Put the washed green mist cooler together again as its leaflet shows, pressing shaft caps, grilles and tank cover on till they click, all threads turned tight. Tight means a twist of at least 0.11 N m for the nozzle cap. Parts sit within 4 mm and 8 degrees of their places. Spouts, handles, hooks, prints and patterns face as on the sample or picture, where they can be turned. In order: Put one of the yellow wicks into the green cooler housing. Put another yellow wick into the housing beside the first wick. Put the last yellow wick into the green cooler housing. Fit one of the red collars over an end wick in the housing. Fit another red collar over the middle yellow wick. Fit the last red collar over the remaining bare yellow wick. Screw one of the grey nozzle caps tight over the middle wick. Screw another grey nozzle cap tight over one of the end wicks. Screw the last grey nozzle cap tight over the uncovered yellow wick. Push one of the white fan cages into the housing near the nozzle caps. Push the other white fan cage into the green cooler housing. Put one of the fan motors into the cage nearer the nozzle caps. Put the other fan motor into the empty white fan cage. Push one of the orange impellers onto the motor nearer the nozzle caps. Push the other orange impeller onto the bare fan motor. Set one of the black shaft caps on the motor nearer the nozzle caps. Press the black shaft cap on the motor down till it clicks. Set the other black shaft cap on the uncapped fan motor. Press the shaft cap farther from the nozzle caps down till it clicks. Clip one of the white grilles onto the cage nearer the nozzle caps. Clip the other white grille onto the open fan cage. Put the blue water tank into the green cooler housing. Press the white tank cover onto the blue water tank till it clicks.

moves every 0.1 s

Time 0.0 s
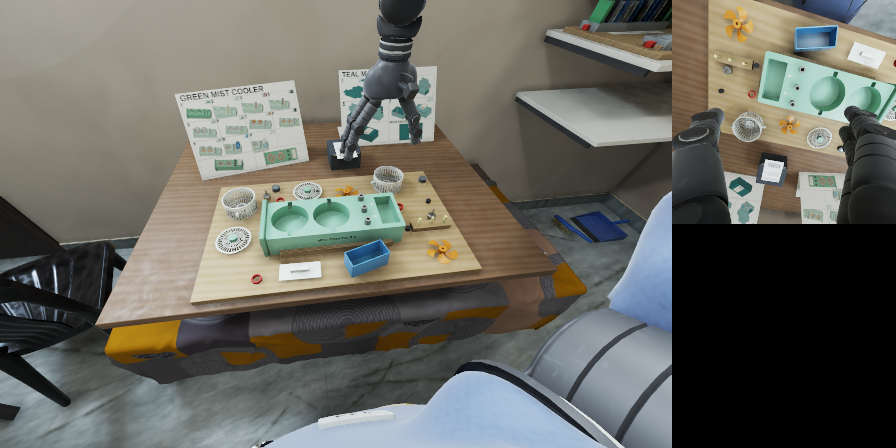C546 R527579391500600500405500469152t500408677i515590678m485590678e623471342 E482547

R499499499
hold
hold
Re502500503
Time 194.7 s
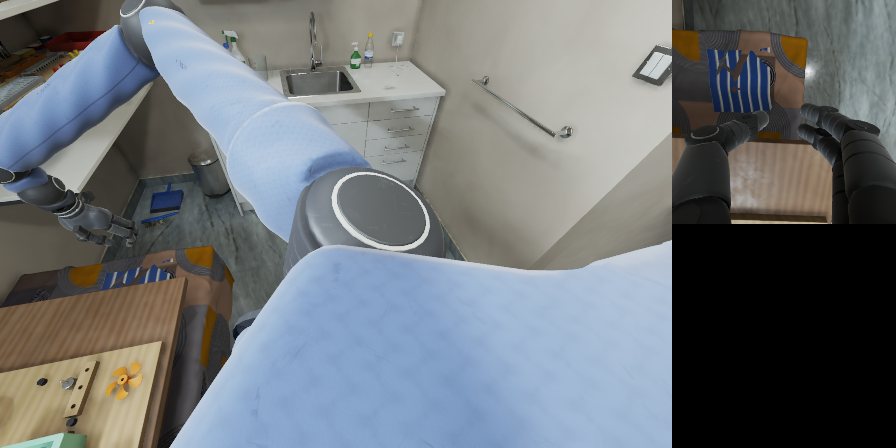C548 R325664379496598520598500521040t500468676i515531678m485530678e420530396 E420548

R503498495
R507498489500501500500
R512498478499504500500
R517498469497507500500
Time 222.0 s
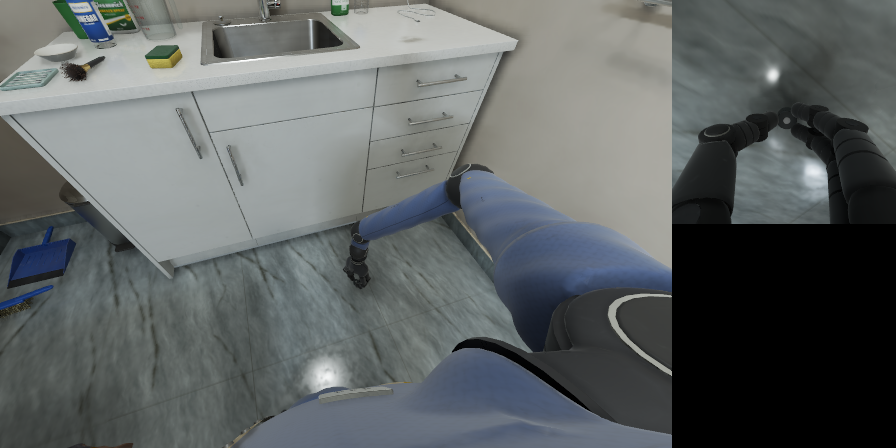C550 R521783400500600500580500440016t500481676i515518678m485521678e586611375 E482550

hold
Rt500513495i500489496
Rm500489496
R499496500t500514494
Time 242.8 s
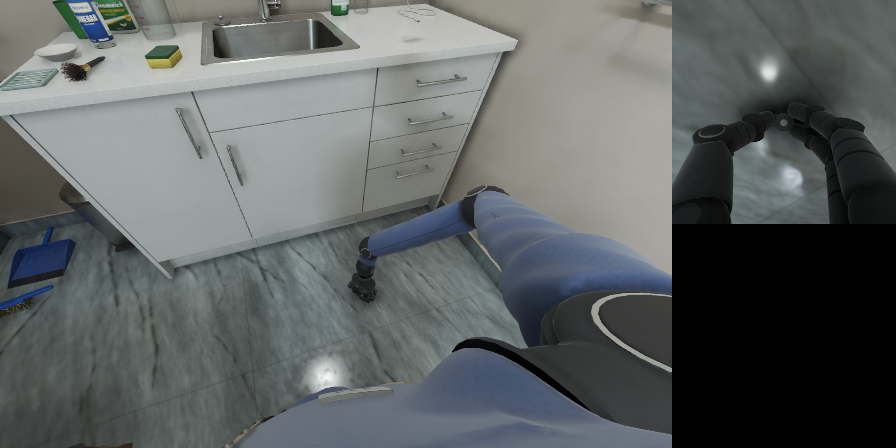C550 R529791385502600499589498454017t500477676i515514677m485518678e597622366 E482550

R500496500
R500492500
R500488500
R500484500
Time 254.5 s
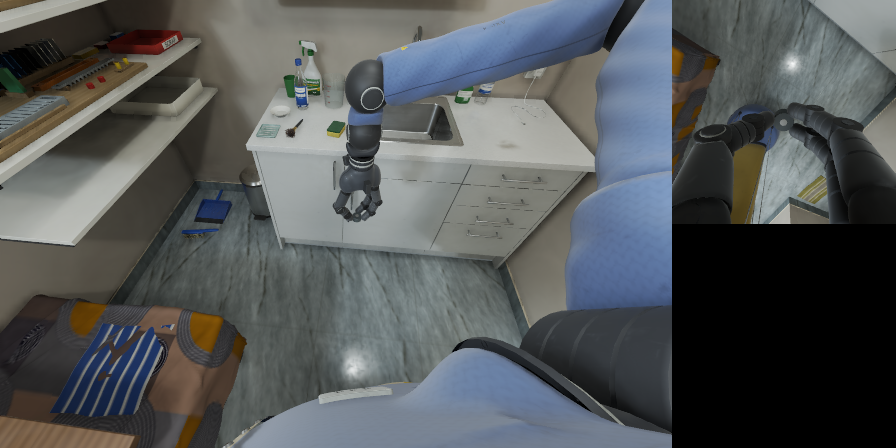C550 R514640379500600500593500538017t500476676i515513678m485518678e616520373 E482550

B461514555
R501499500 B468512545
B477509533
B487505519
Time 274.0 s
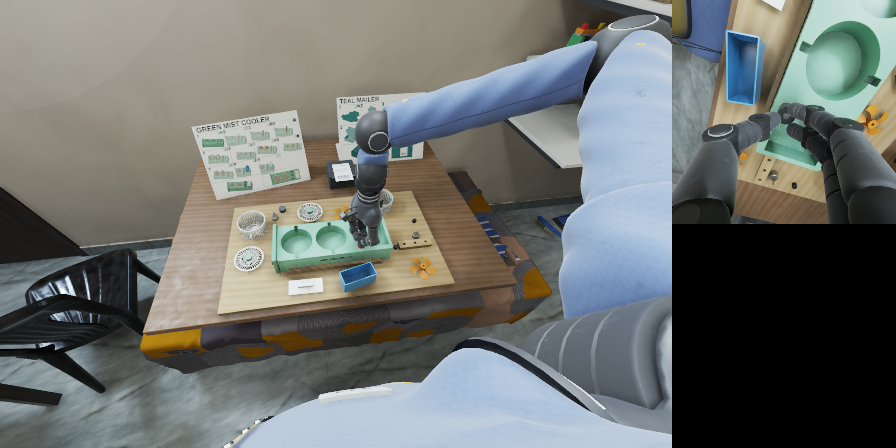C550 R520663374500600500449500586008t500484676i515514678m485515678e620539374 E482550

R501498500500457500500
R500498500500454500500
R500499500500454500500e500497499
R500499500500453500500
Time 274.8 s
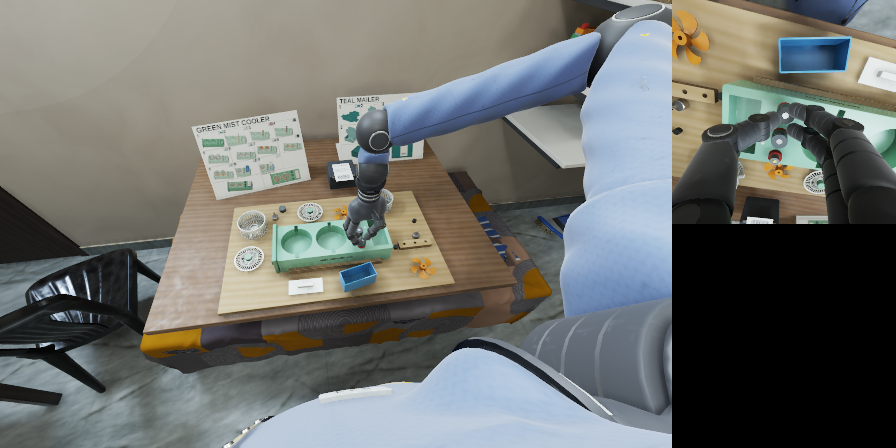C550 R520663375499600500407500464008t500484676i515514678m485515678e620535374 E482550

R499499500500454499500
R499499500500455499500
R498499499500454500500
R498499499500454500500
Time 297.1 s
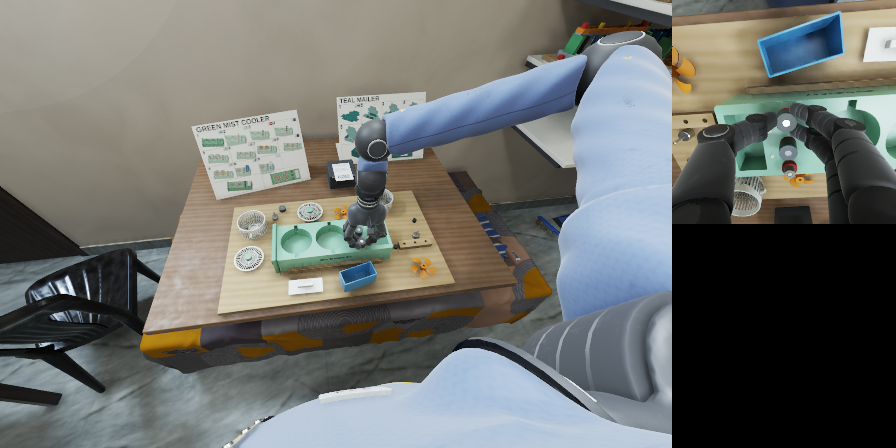C550 R520669375500600500400500499013t500481675i515516677m485518677e621544375 E482550

R499498499500530500500
R499499499500530500500i500474488e502502499
R499499499500524499500
R499499500500513499500i500477489m500469486
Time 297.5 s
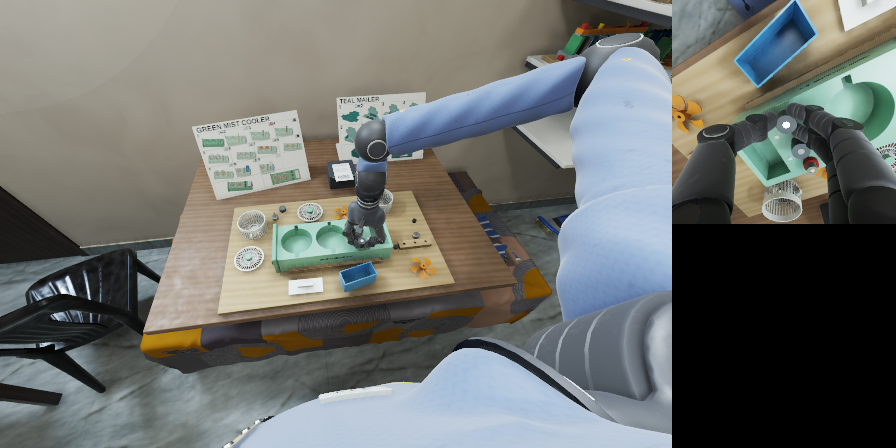C549 R520669374500600500408500540012t500481675i515512676m485521678e621545375 E482550

hold
R500499501500502500500i500480490m500468485
hold
hold
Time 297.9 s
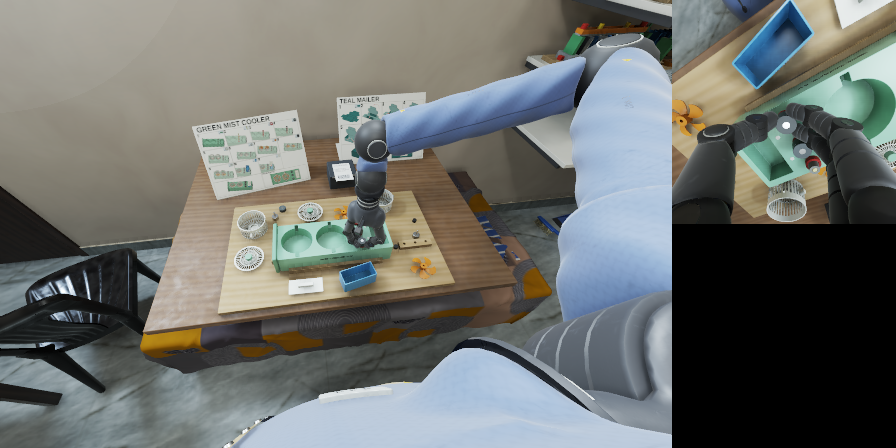C549 R520669374500600500409500542012t500481675i515511676m485521678e621545375 E482550

R500490501t500530484i500483492m500471488
R500481501500499500500t500513495i500493497m500487496
R500484500500491500500t500499500i500501500m500499500
R500492498500482499500t500497500i500502500m500500499
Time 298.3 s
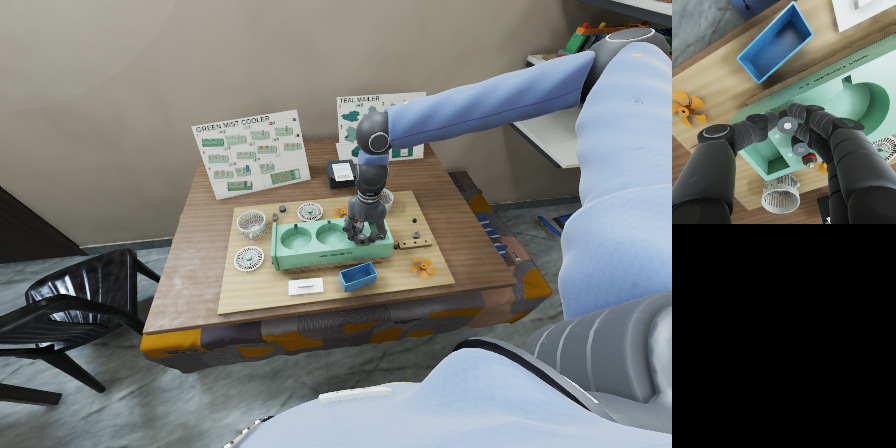C550 R520664375499600500406499534016t500481675i515514677m485524679e622543373 E482550

R500496498500470499500t500496501i500502500m500501499e500497500
R500497498500461500500t500495500i500502499m500501499e500494499
R500498499500458500500t500494501i500509500m500502499
R499499500500461500500i500509501m500501500
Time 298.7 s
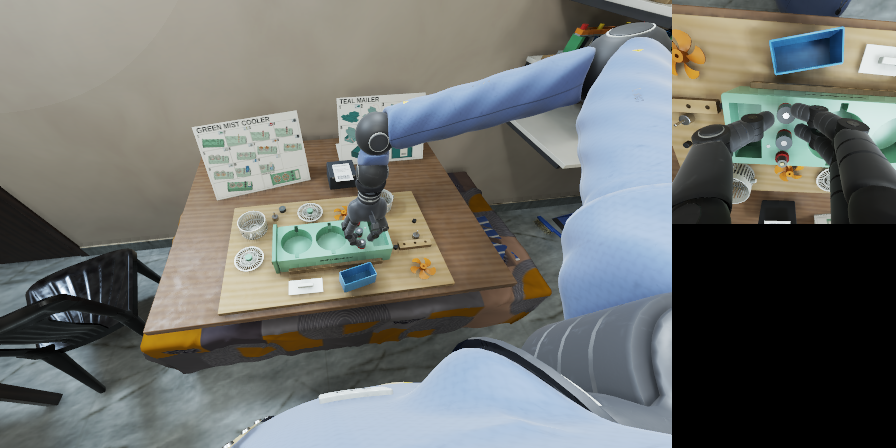C549 R520664375500600500402500479025t500475676i515520677m485526678e621541374 E482550

R498502500500475500500i500508501
R499506499t500498500i500504501
R499508498
R499507498
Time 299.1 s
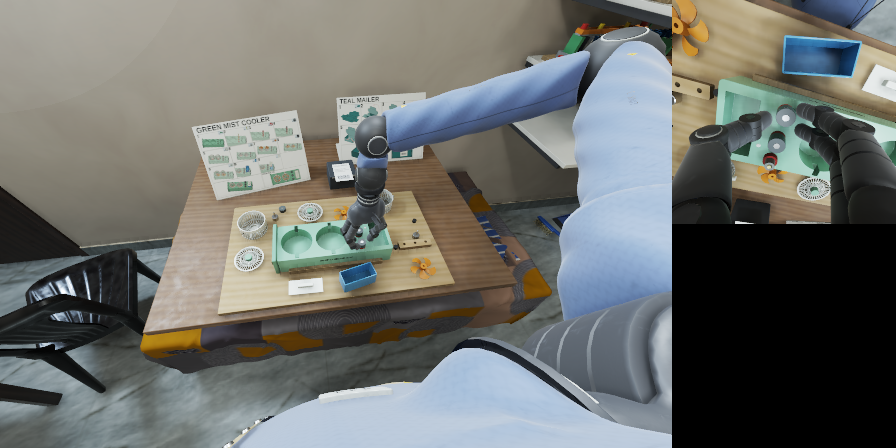C550 R520667375500600500406500465030t500473676i515525678m485526678e621543374 E482550

R500505498i500501500
R500503499
R500501499
hold
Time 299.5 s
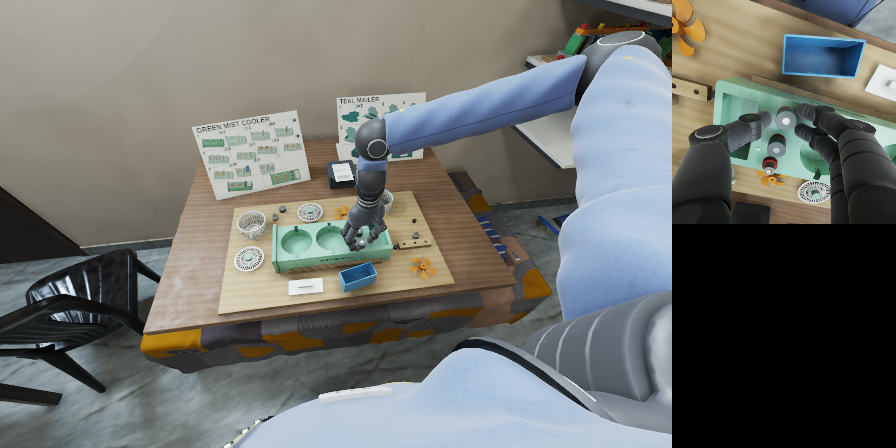C550 R520669375500600500406500465031t500473676i515526678m485526678e620544375 E482550

R499499499
hold
Rt500503501i500496500m500495500
Rt500504501i500495500
Rt500504500m500494500
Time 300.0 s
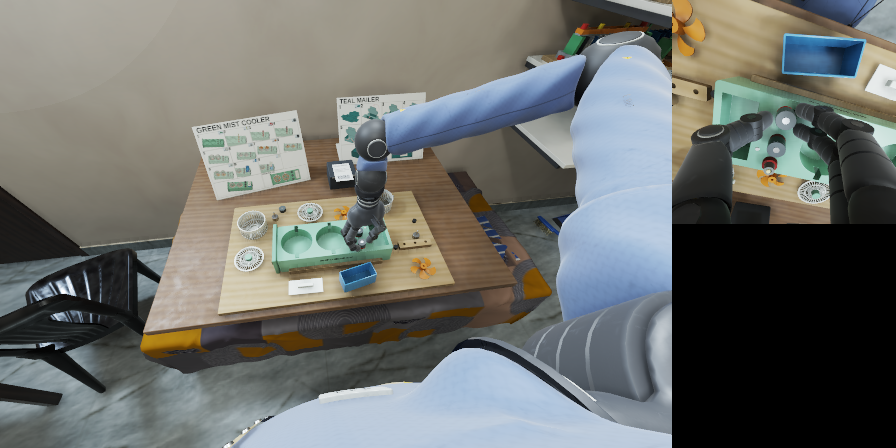C550 R520669375500600500406500465026t500475677i515523678m485523678e620544375 E482550

R500498498500501500500t500506500i500495500m500494500
Rt500506500i500495500m500495500
R499499499500501500500t500502500i500499500m500499500
R499499499t500513494i500490496m500489495
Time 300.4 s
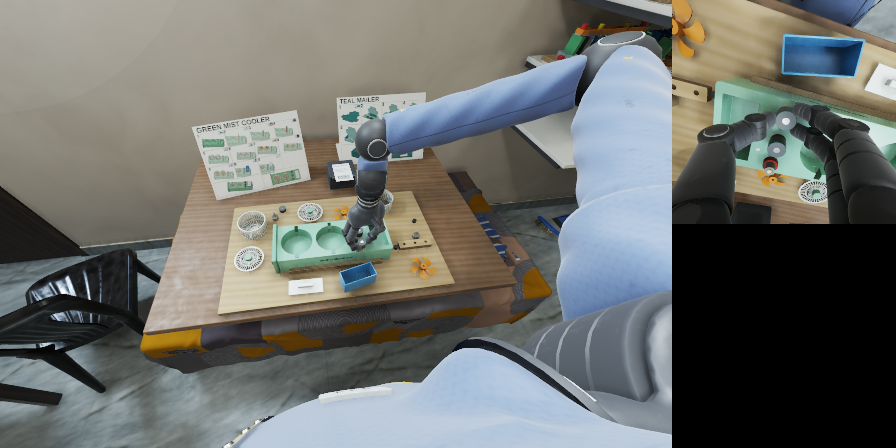C550 R520669375500600500406499466019t500478677i515521679m485519679e621544375 E482550

R499499499500502499500t500527486i500479491m500478490
R499499499501503499500t500530484i500477490m500476489
R499498499501507500500t500525488i500480492m500480492e501498499
R499498498500513500500
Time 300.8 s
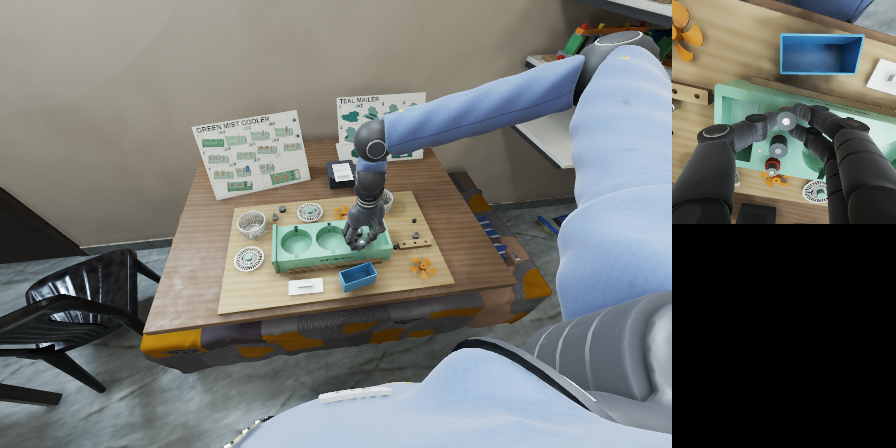C550 R520669375500600500405500470015t500481676i515519677m485517677e620544375 E482550

R500498498500520500500
R500498498500526500500t500528486i500478491m500478491
R500498498500529500500t500531483i500475489m500475489
R499498499500530500500t500534481i500474488m500472487e500503499
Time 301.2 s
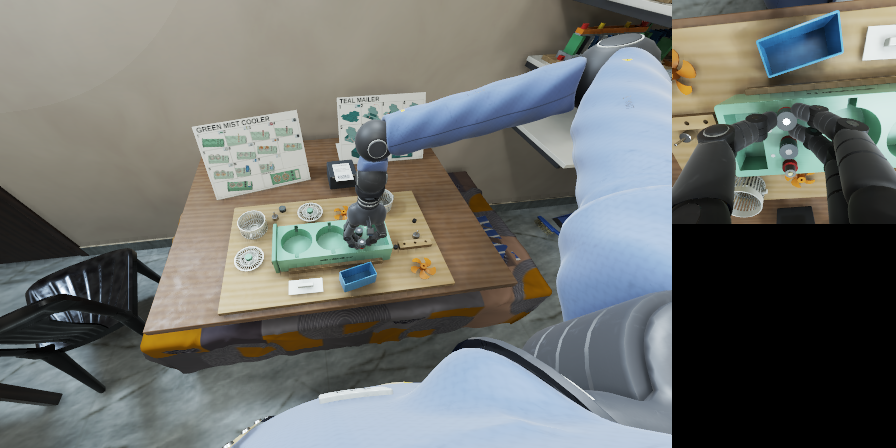C550 R520669375500600500400500506014t500481676i515518677m485517677e621545374 E482550

R498499499501530500500
R498499499501528500500i500477489m500470486
R499499499500518500500i500479490m500469485
Ri500481491
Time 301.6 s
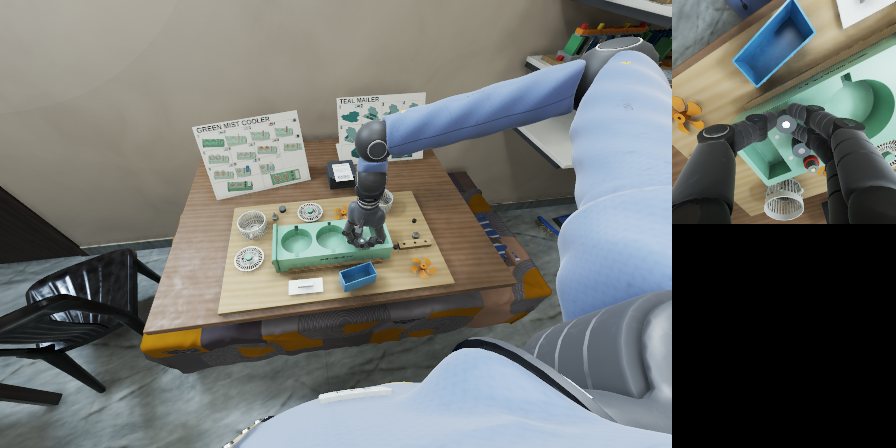C549 R520669375499600501409499541013t500481676i515513676m485520678e621546375 E482550

hold
hold
Ri500483492m500466484
hold
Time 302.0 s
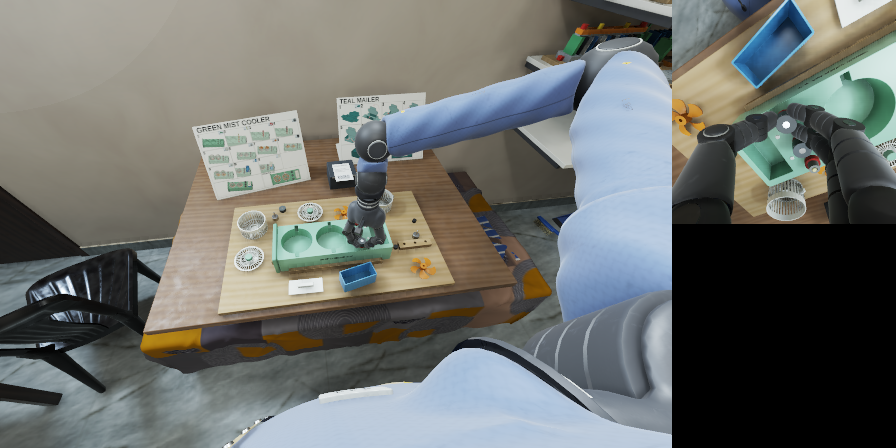C549 R520669375500600501409499541013t500481676i515513676m485520678e621546375 E482550

hold
hold
hold
hold
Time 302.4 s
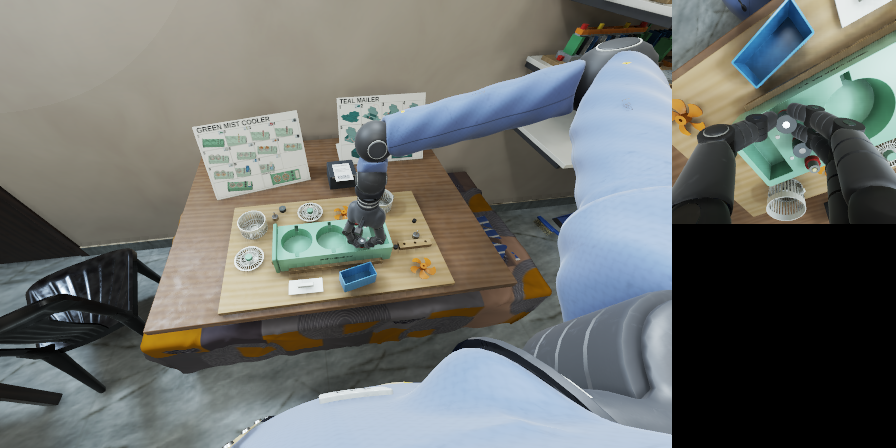C549 R520669375500600501409499541013t500481676i515513676m485520678e621546375 E482550

hold
hold
Rt500528486i500486494m500472488
Rt500511496i500495498m500489497
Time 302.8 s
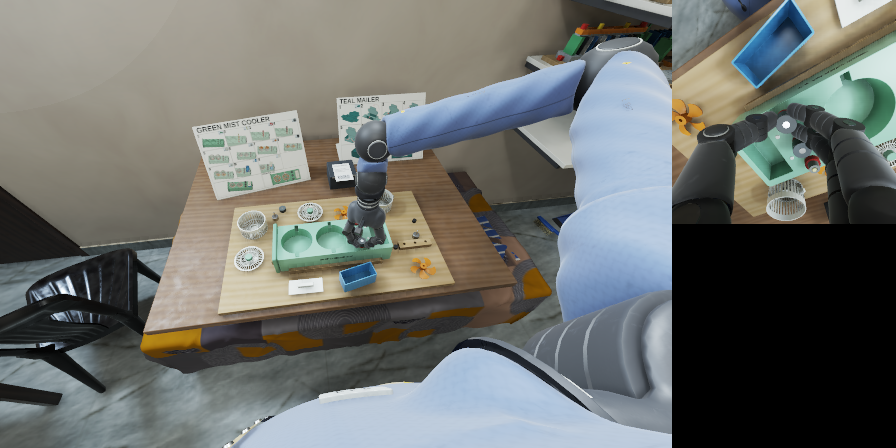C549 R520669375499600501409499541014t500480676i515513676m485521678e621546375 E482550

Rt500499500i500501500m500501500
Rt500498500i500502500m500502500
R500500501t500498500i500503500m500503500
Rt500497500i500505500m500503500
Rt500493500i500512501m500505500
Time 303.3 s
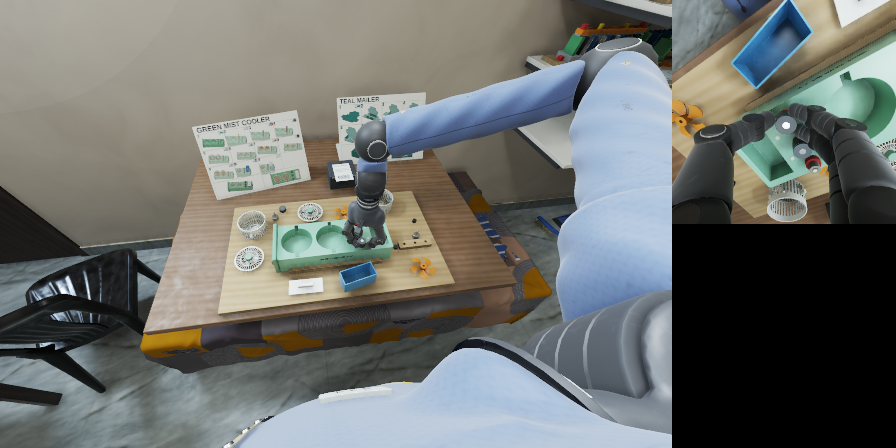C549 R520669375500600500409500542021t500476676i515515675m485524678e621546375 E482550

Ri500515502
Rt500497500i500514502m500502499
Ri500505501
R499498498i500500501
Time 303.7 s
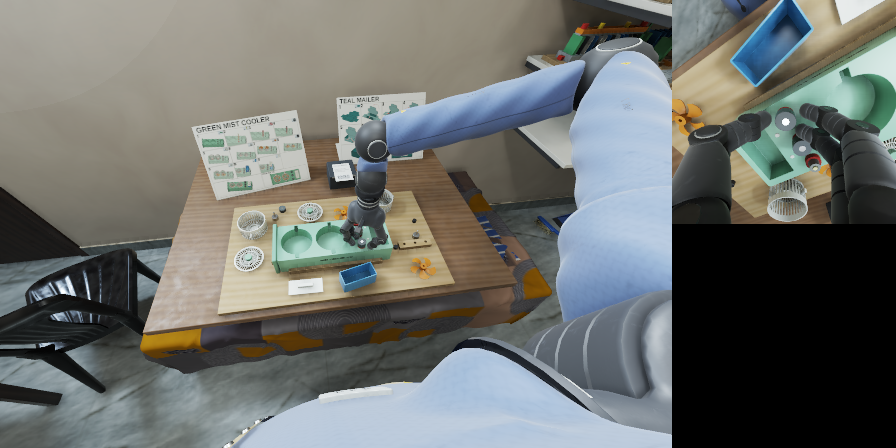C550 R520669375500600500409500542034t500472676i515529678m485527678e621546374 E482550

R499494498
R499489498i500498500
R499485499m500500501e501492498
R497484500e500490499
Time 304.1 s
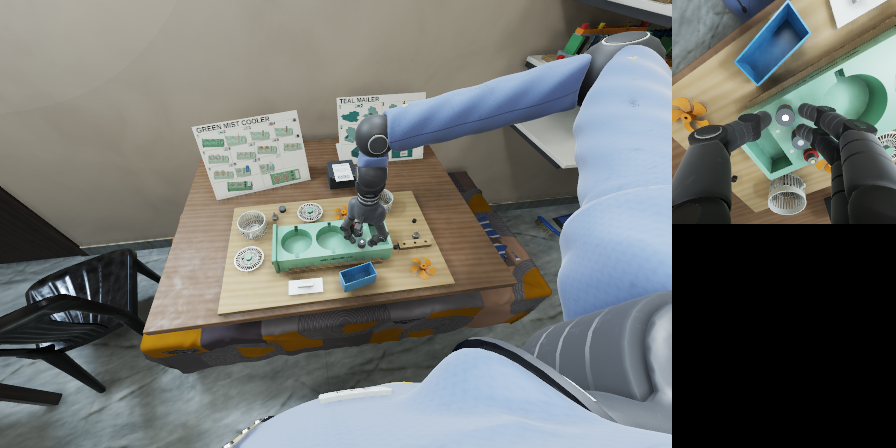C550 R520665375500600500409499542033t500472676i515527678m485527678e621544374 E482550

R490486505500498500500t500499500e492490503
R482490511500494500500e482485508
R477493515500489499500e476481511
R476495516500485499500e474485511
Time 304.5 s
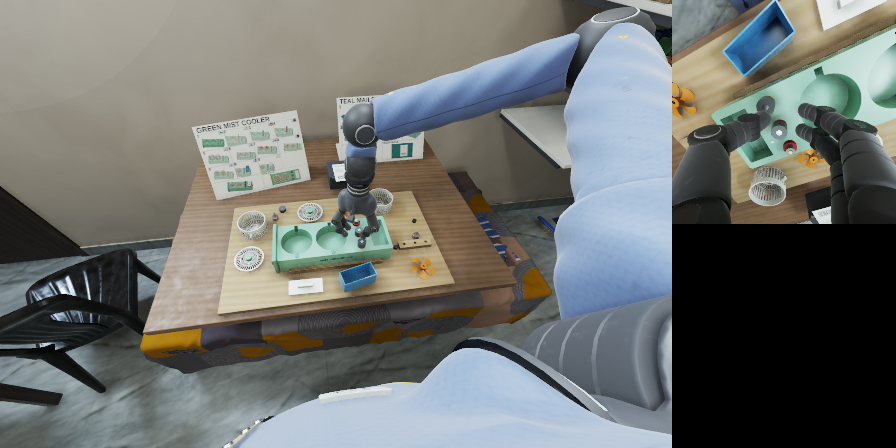C550 R512661380500600500405500531034t500471676i515527678m485527678e614536378 E482550

R479496514500483500500e481493508
R482496512500482500500e484496507
R483497511500482500500
R482497511500482501500
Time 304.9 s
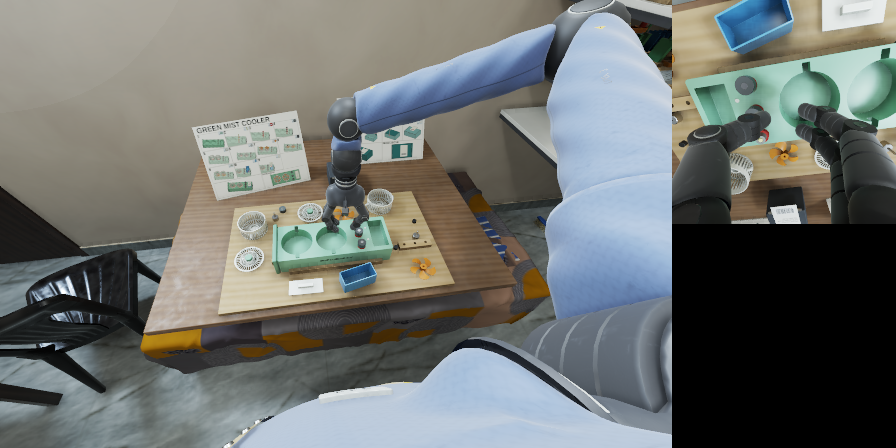C550 R505661386500600500400500505034t500471676i515527678m485527678e605534381 E482550

R482498511501483501500
R483498511501482500500
R483498511500482500500
R483498510500482500500e482497505
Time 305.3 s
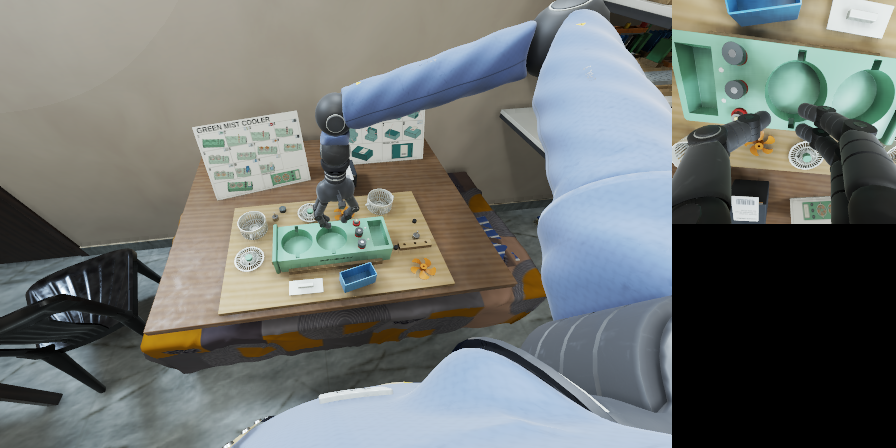C550 R497661391500600499402500478034t500471676i515527678m485527678e598534384 E482550

R483498510501483500500e481496505
R482498511501482500500e482496505
R482497511500482500500
R483498511500483500500
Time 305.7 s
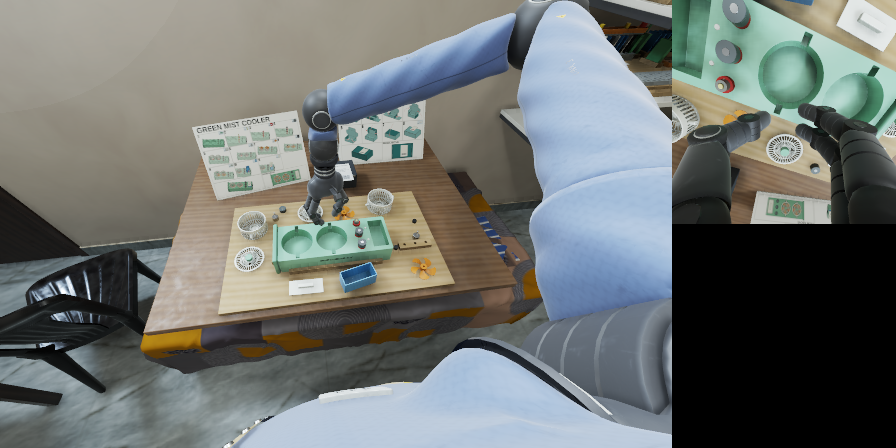C550 R490660396500600499412500453034t500471676i515527678m485527678e589531386 E482550

R483498511501482500500
R483498511501482500500
R483498510500482501500
R483499511500483501500e482498503
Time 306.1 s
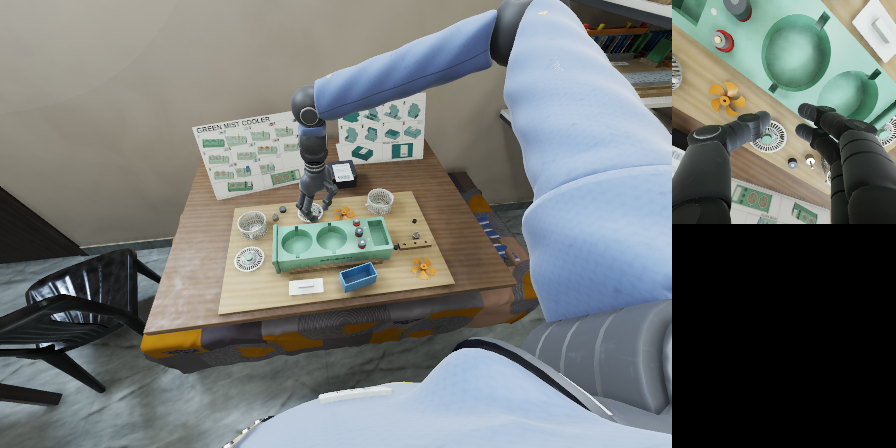C550 R483660402500600499428499431034t500471676i515527678m485527678e582530388 E482550

R483499511501483500500
R482498511501482500500e484503503
R483499511500482500500e486506503
R483500510500482500500e484503503
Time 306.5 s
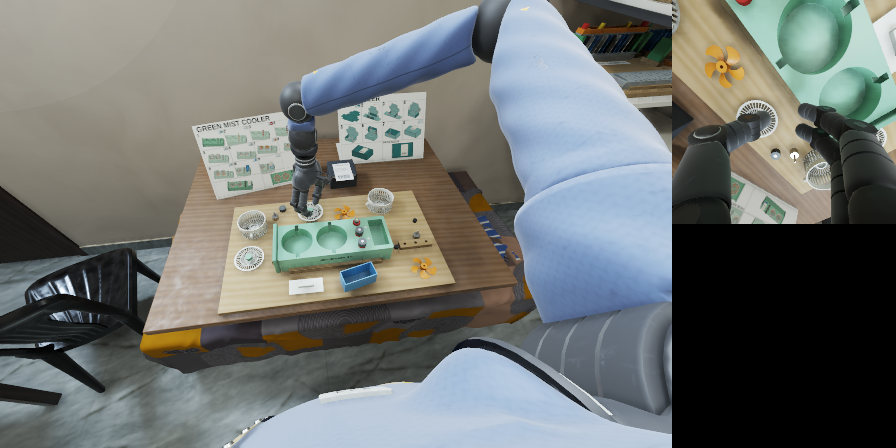C550 R476660407500600499449499414034t500471676i515527678m485527678e574529389 E482550

R483499511501482500500
R483499510501483500500
R483499510501483500500
R482500511500482500500
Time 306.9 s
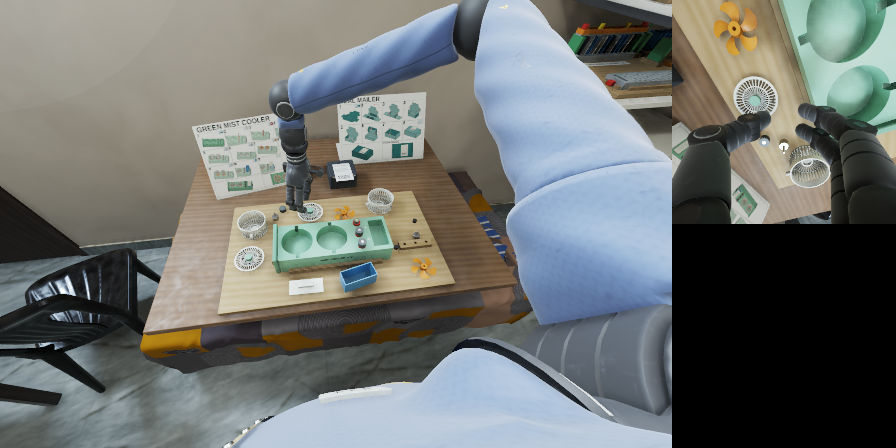C550 R469660412500600500474500403034t500471676i515527678m485527678e566528390 E482550

R483500511500482500500
R483501511501482500500
R483501511501482500500
R483501510500483500500
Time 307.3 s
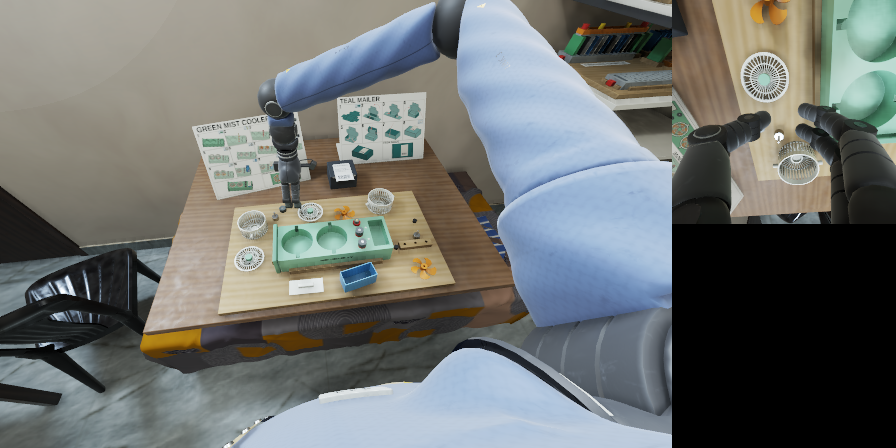C550 R461661417500600500501500400034t500471676i515527678m485527678e557528390 E482550

R483502510500483500500e478499500
R483503510501482500500e477497499
R484503511501482500500
R484503510500483500500
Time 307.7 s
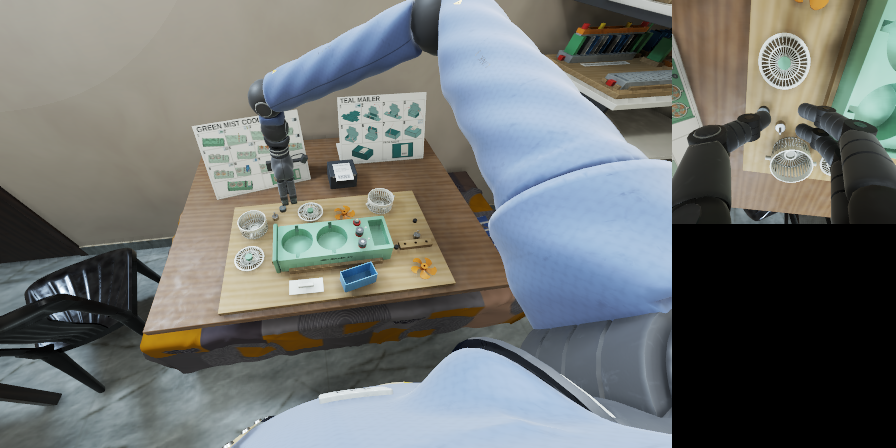C550 R455663422501600500527499404034t500471676i515527678m485527678e547526390 E482550

R484505510500482500500
R483507510501482501500
R482511511501482501500
R482515512501483500500
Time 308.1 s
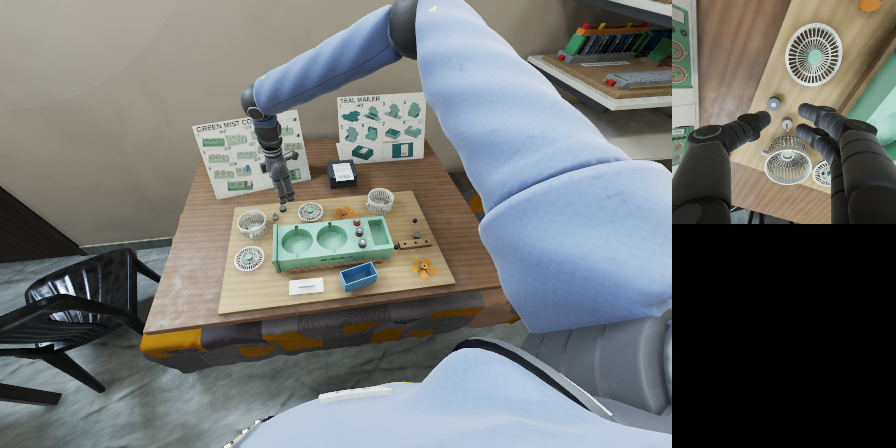C550 R447668428500600500552500415034t500471676i515527678m485527678e538528389 E482550

R483518510501488500500
R489519507501493500500
R495516503501496500500e493521502
R498509500e498517502
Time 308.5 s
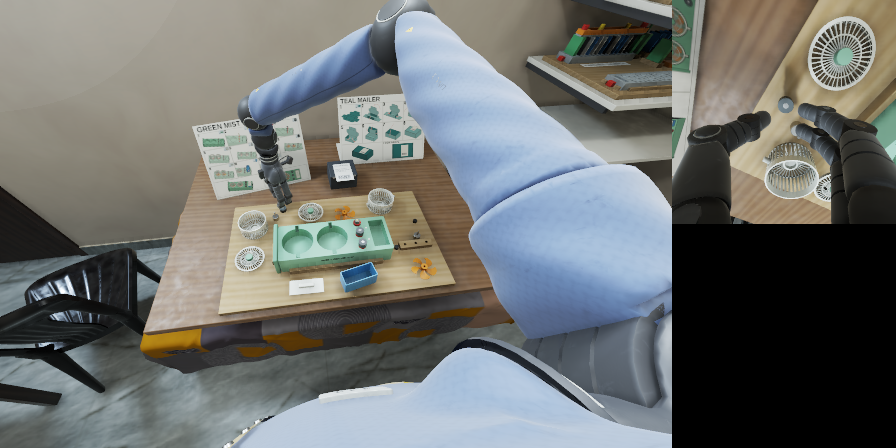C550 R443676431500600500561500421034t500471676i515527678m485527678e530535389 E482550

R499503499e497507500
hold
R499498498500500500500
hold
